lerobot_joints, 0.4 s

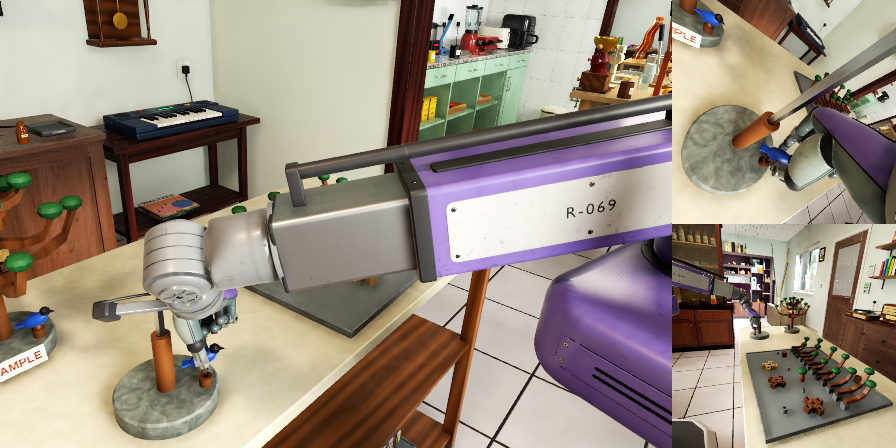R joints -57 77 107 -37 -79 87, 458 427 77, -7 -10 -99, 91 -42 -2, 0, tips 16 34 122, 16 64 122, 7 32 70, -8 28 65, -17 31 56. Torso joints 706. Base. Camera -75 624 531, 72 -55 -42, -59 -81 5
{"j1.pos": -56.7, "j2.pos": 76.7, "j3.pos": 107.5, "j4.pos": -37.0, "j5.pos": -79.5, "j6.pos": 86.8, "grip.pos": 0, "thumb_x.pos": 16.1, "thumb_y.pos": 33.7, "thumb_z.pos": 121.8, "index_x.pos": 15.8, "index_y.pos": 63.7, "index_z.pos": 122.4, "middle_x.pos": 7.0, "middle_y.pos": 32.2, "middle_z.pos": 70.1, "ring_x.pos": -7.9, "ring_y.pos": 28.4, "ring_z.pos": 64.5, "little_x.pos": -16.6, "little_y.pos": 30.7, "little_z.pos": 56.0, "t1.pos": 706.4, "forward.pos": 0.0, "left.pos": 0.0, "turn_left.pos": 0.0}

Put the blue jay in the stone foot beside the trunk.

{"j1.pos": -56.4, "j2.pos": 76.0, "j3.pos": 109.8, "j4.pos": -36.4, "j5.pos": -78.9, "j6.pos": 86.7, "grip.pos": 0, "thumb_x.pos": 18.8, "thumb_y.pos": 51.8, "thumb_z.pos": 114.7, "index_x.pos": 18.4, "index_y.pos": 46.3, "index_z.pos": 117.5, "middle_x.pos": 6.9, "middle_y.pos": 32.1, "middle_z.pos": 69.8, "ring_x.pos": -8.2, "ring_y.pos": 28.6, "ring_z.pos": 63.2, "little_x.pos": -15.9, "little_y.pos": 30.7, "little_z.pos": 56.6, "t1.pos": 706.4, "forward.pos": 0.0, "left.pos": 0.0, "turn_left.pos": 0.0}
